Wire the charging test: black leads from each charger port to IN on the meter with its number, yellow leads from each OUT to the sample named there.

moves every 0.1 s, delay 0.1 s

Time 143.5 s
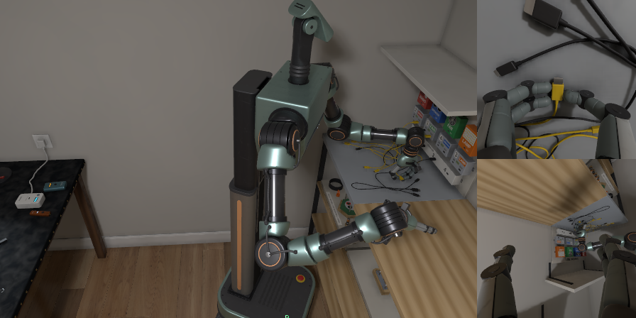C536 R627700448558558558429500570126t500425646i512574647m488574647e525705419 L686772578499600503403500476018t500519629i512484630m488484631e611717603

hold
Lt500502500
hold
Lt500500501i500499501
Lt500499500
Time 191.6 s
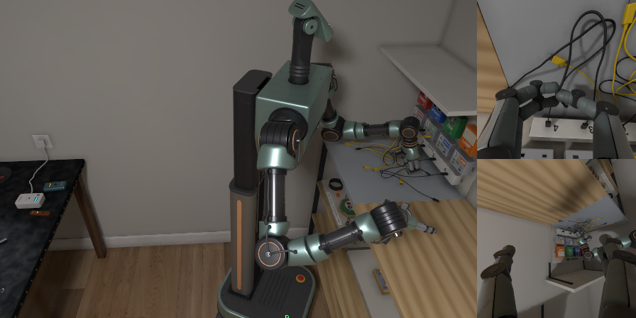C536 R627700448558558558429500570126t500425646i512574647m488574647e524705419 L687749571529596503491500600000t500508630i512495631m488497631e604719606

L485474489500507496500
L485482485500508497500
L487490482500506498500
L489495483500504499500
L492500486
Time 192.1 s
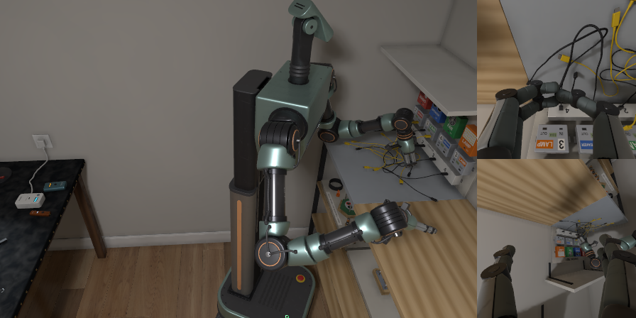C536 R627700448558558558429500570126t500425646i512574647m488574647e525705419 L680739563535594499503500600000t500508630i512495631m488497631e600722600

L494501491
hold
hold
hold
hold
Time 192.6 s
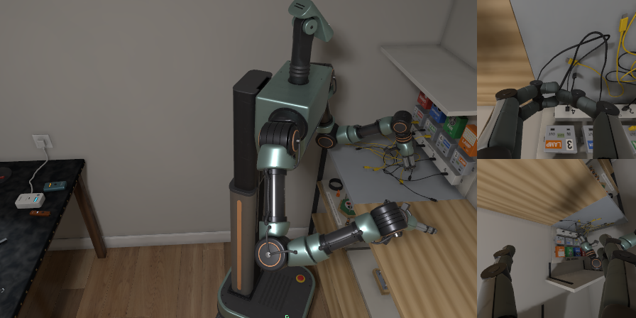C536 R627700448558558558429500570126t500425646i512574647m488574647e525705419 L679740560535594499504500600000t500508630i512495631m488497631e598723597

hold
hold
hold
L500499501
L500500501
hold
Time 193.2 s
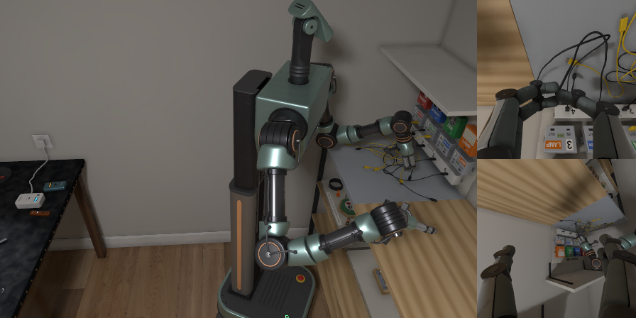C536 R627700448558558558429500570126t500425646i512574647m488574647e525705419 L679740560535594499504500600000t500508630i512495631m488497631e598723597

hold
hold
L505495504500500499500
L513492509
L522493515500501500500
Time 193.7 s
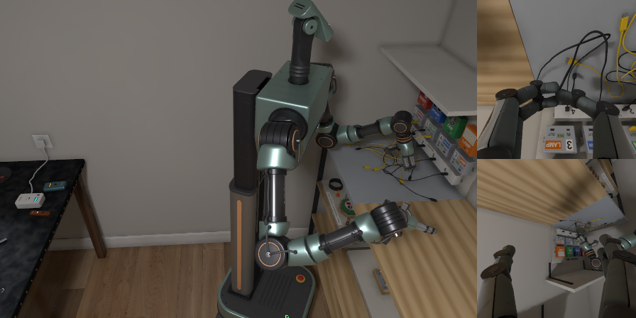C536 R627700447558558558429500570126t500425646i512574647m488574647e525705419 L680739561536593499504500600000t500508630i512495631m488497631e601722599

L527496518500502501500
L526499519500503501500
L520502516500503502500
L502510512500502503500
L484518509500502504500
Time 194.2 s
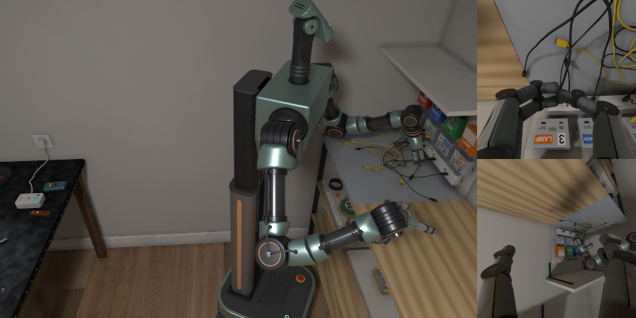C536 R628700448558558558429500570126t500425646i512574647m488574647e524705419 L692739569533594498507500600000t500508630i512495631m488497631e610715608

L472523508500503505500
L469525507500503505500
L468527507501502505500
L470527506501502505500
L471529507501502505500
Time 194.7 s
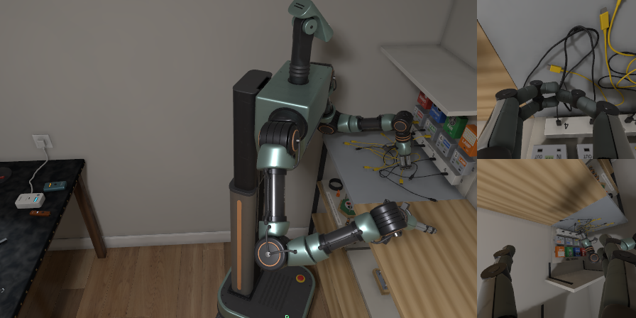C536 R627700448558558558429500570126t500425646i512574647m488574647e525705419 L678752573525597497512500599000t500508630i512495631m488497631e598717616

L472531507500503506500
L476532507500502506500
L482530506501501505500
L490518504501500503500
L496506501
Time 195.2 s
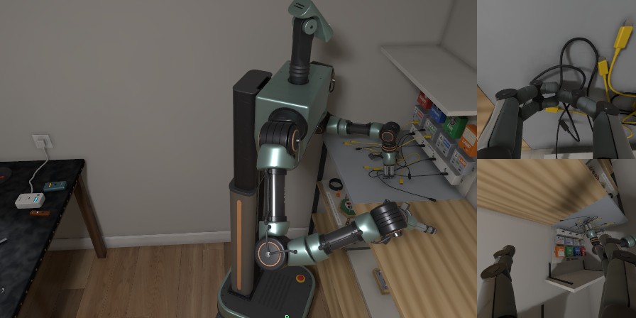C536 R627700448558558558429500570126t500425646i512574647m488574647e525705419 L666768576515599498515500599000t500508630i512495631m488497631e589718617

hold
hold
hold
hold
hold
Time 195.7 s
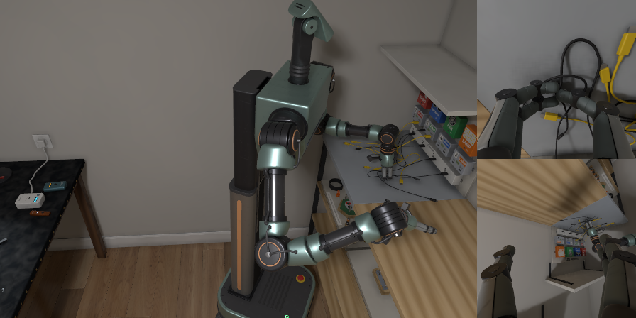C536 R627700448558558558429500570126t500425646i512574647m488574647e525705419 L666768576515599498514500599000t500508630i512495631m488497631e589719617

hold
hold
hold
hold
hold
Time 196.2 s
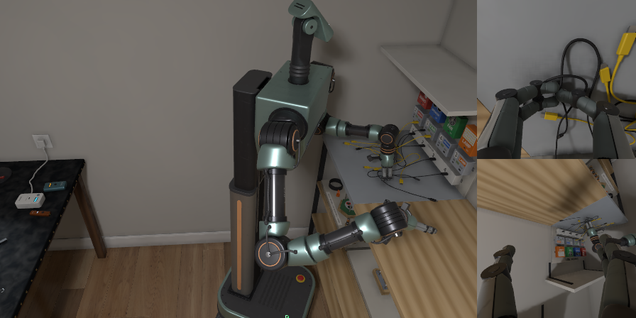C536 R627700448558558558429500570126t500425646i512574647m488574647e525705419 L666768576515599498514500599000t500508630i512495631m488497631e589718617

hold
hold
hold
hold
hold
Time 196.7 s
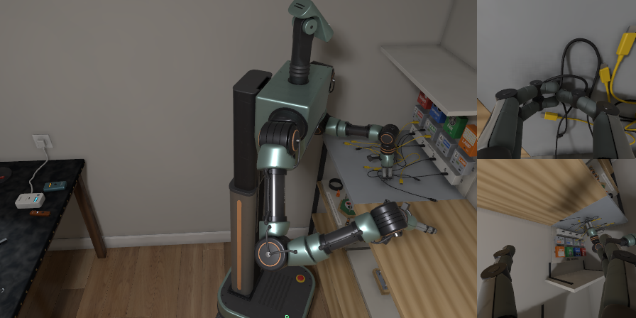C536 R627700448558558558429500570126t500425646i512574647m488574647e525705419 L666768576515599498514500599000t500508630i512495631m488497631e589718617

hold
hold
hold
hold
hold
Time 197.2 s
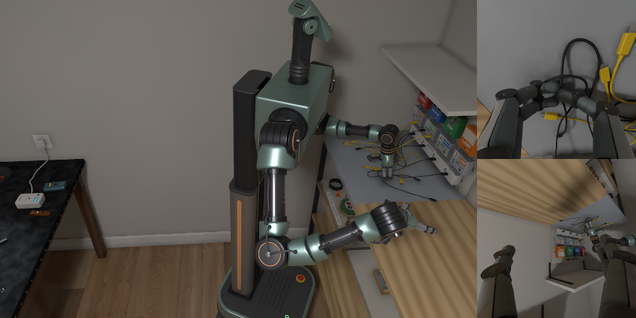C536 R627700448558558558429500570126t500425646i512574647m488574647e525705419 L666768576515599498514500599000t500508630i512495631m488497631e589718617

hold
hold
hold
hold
hold
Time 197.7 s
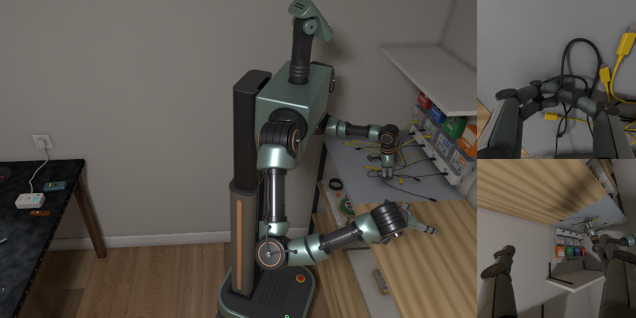C536 R627700448558558558429500570126t500425646i512574647m488574647e525705419 L666768576515599498514500599000t500508630i512495631m488497631e589718617

hold
hold
L500492506500498499500
L502484513499496498500
L506473517499495496500
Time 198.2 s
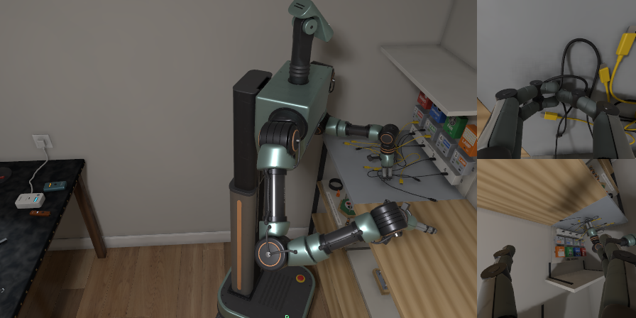C536 R627700447558558558429500570126t500425646i512574647m488574647e525705419 L666766577516599498513500599000t500508630i512495631m488497631e590716622

L511465518499495494500
L518460514499497493500
L525460508499499493500
L531462502500501493500
L534468497500502494500
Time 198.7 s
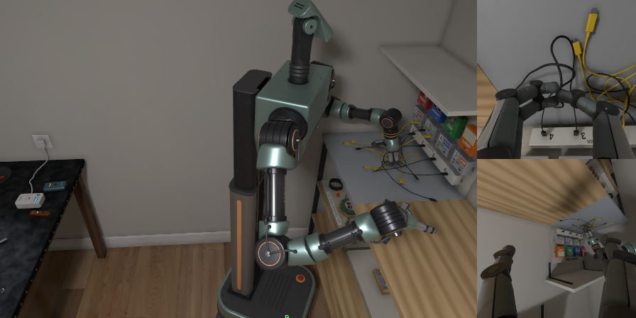C536 R627700448558558558429500570126t500425646i512574647m488574647e525705419 L676748584526596498507500600000t500508630i512495631m488497631e601704635

L532479494500502496500
L527487493499502497500
L515494496500502498500
L506497499
L499499501500500499500
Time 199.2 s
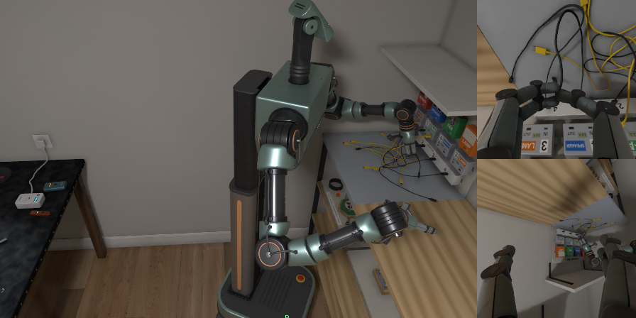C536 R628700448558558558429500570126t500425646i512574647m488574647e525705419 L689740581532595497511500599000t500508630i512495631m488497631e608706627

hold
hold
hold
hold
hold
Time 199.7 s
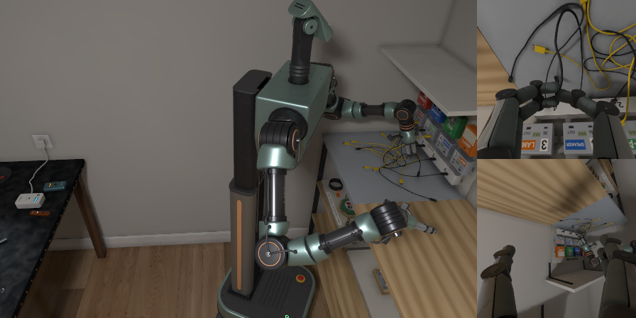C536 R627700448558558558429500570126t500425646i512574647m488574647e525705419 L689740581532595496511500599000t500508630i512495631m488497631e607706628

hold
hold
hold
hold
hold
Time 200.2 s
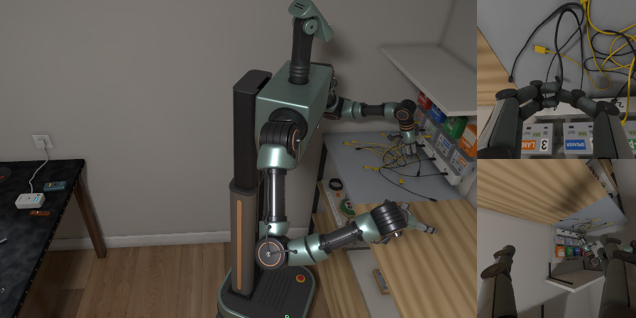C536 R627700448558558558429500570126t500425646i512574647m488574647e525705419 L689740581532595496511500599000t500508630i512495631m488497631e607706628

hold
hold
hold
L499498501
L500493504500500499500
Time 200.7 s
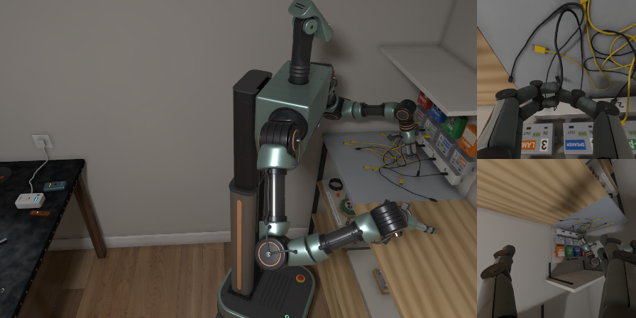C536 R627700448558558558429500570126t500425646i512574647m488574647e525705419 L689740581532595496511500599000t500508630i512495631m488497631e607706628

L501488508500500498500
L505489512
L507494514
L507498512
L503501507
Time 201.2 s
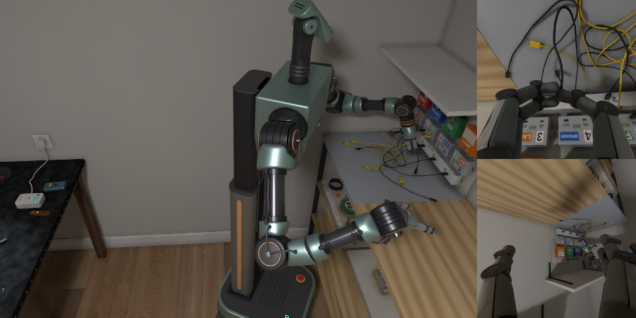C536 R627700448558558558429500570126t500425646i512574647m488574647e525705419 L691737586534594497511500599000t500508630i512495631m488497631e609699634

L499506502
L494512499500500502500
L483517495500500503500
L474520492501500504500
L468523490501500504500
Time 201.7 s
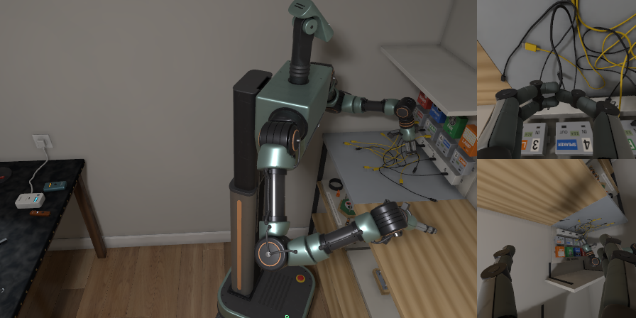C536 R628700448558558558429500570126t500425646i512574647m488574647e525705419 L688743586531595496511500599000t500508630i512495631m488497631e605703633

L466526489500500504500
L467529489500500505500
L469530490501500505500
L473531492501500506500
L477531494501500506500
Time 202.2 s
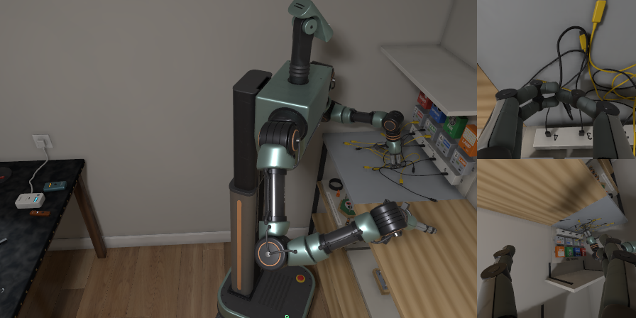C536 R627700448558558558429500570126t500425646i512574647m488574647e525705419 L670759580522598498511500599000t500508630i512495631m488497631e593713626

L483527495500500506500
L487521496500500505500
L493512498
hold
hold
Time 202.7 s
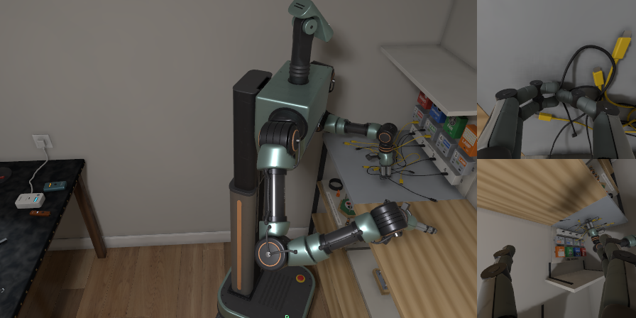C536 R627700448558558558429500570126t500425646i512574647m488574647e525705419 L665768578515599498511500599000t500508630i512495631m488497631e588717621

hold
hold
hold
hold
hold
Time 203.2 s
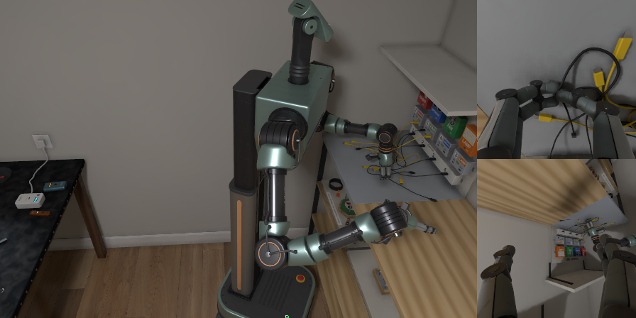C536 R627700448558558558429500570126t500425646i512574647m488574647e525705419 L665768578515599498511500599000t500508630i512496631m488497631e589717621

L499502501500500502500
L500504501501500504500t500494496i500505497m500506497
L500503500501500504500t500498497i500500498m500500498
L500501500500500503500t500508499i500490500m500490500
Lt500514500i500484500m500483500
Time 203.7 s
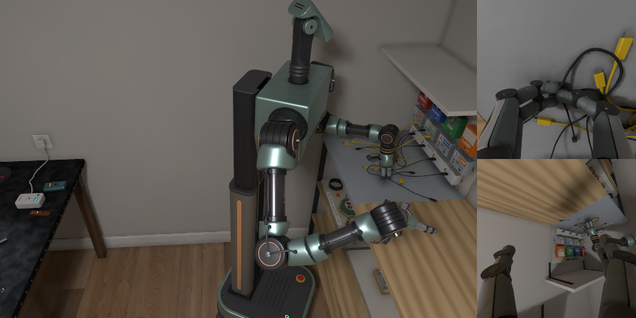C536 R627700448558558558429500570126t500425646i512574647m488574647e525705419 L665770578510599499511500599000t500508629i512495630m488497631e590718618

Lt500515501i500484501m500483500
Lt500509501m500488500
Lt500503500i500496500m500495500
L500493500500499500500m500499500
L502485501500498500500
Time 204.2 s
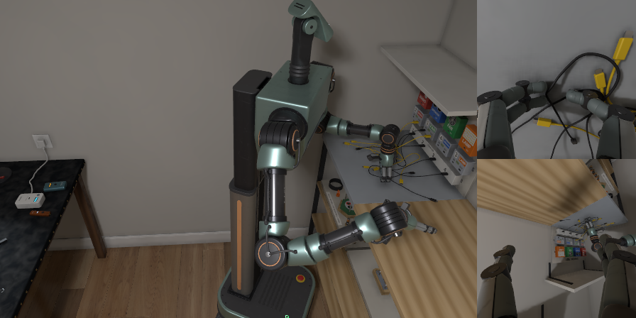C536 R627700448558558558429500570126t500425646i512574647m488574647e525705419 L665769578510600499510500599026t500522630i512479631m488479631e591717619

L506477502500498499500
L509476504500498499500
L507483503500498499500
hold
hold
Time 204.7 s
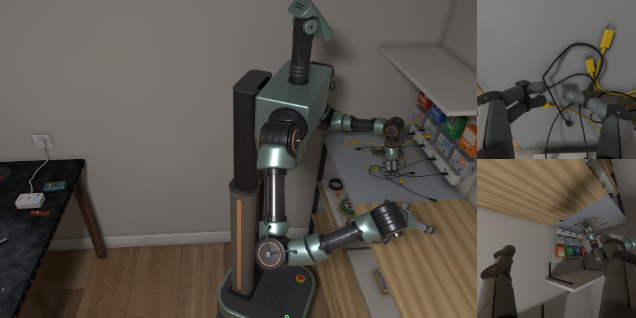C536 R628700448558558558429500570126t500425646i512574647m488574647e525705419 L668761579511599499507500600026t500522630i512479631m488479631e595715622

hold
L507497502500499500500t500497499i500501499m500502499
L516496504500497500500t500491496i500507497m500507497
L529497507500494501500t500497499i500502499m500502499
L538499508500491501500t500492497i500507498m500506498
